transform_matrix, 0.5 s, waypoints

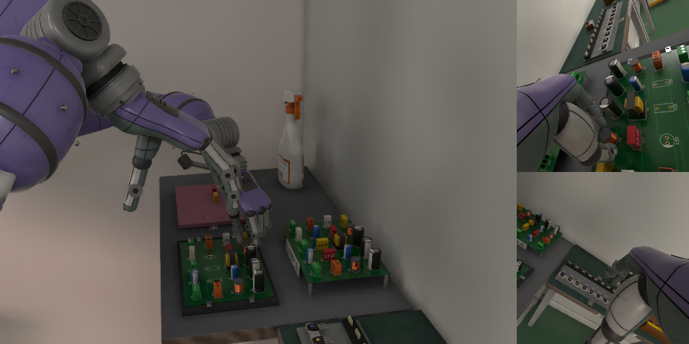R 459 -238 285, 0 0 -100, 100 0 0, 96, tips 15 -12 123, 21 106 124, 4 106 125, -13 107 122. L 578 86 37, 1 -1 -100, -53 85 -2, 15, tips 15 -26 124, 15 -68 126, 7 -44 69, -10 -41 64. Base. Camera 467 -822 546, 14 92 -37, 99 -15 -1
right matrix: 0.000 1.000 0.000 0.459 1.000 0.000 0.000 -0.238 0.000 0.000 -1.000 0.285; gripper: 0.096; thumb: 0.015 -0.012 0.123; index: 0.021 0.106 0.124; middle: 0.004 0.106 0.125; ring: -0.013 0.107 0.122
left matrix: -0.850 -0.526 0.014 0.578 -0.526 0.850 -0.012 0.086 -0.006 -0.017 -1.000 0.037; gripper: 0.015; thumb: 0.015 -0.026 0.124; index: 0.015 -0.068 0.126; middle: 0.007 -0.044 0.069; ring: -0.010 -0.041 0.064
base: 0.000 0.000 0.000

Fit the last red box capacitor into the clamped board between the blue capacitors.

left matrix: -0.785 -0.620 0.017 0.573 -0.620 0.785 -0.010 0.119 -0.008 -0.018 -1.000 0.074; gripper: 0.004; thumb: 0.015 -0.035 0.123; index: 0.016 -0.058 0.124; middle: 0.006 -0.044 0.075; ring: -0.010 -0.040 0.065
